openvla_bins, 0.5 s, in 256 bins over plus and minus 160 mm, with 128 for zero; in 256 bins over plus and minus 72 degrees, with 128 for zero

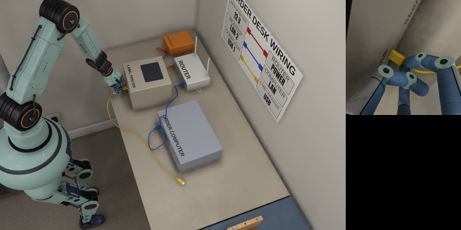R -260 -137 1632, 33 46 83, -91 37 16, 16, tips 0 28 102, 8 6 136, -7 6 136. Base. Camera 1308, 1 -56 -83

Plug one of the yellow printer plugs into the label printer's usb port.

131 128 128 128 128 128 4 128 128 127 128 128 128 128 128 128 128 128 128
